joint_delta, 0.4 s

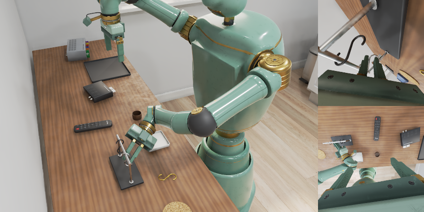R joints 136 34 -103 89 -102 122 -168, 487 -175 379, 0 0 -100, 0 -100 0, 110. L joints 85 6 -114 90 66 -133 29, 577 84 79, 82 45 -36, -58 61 -54, 16. Torso joints 291. Camera 849 803 856, -40 -71 -58, -87 50 -1

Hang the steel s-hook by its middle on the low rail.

R502501500500500501499500 L519485507595690296685500
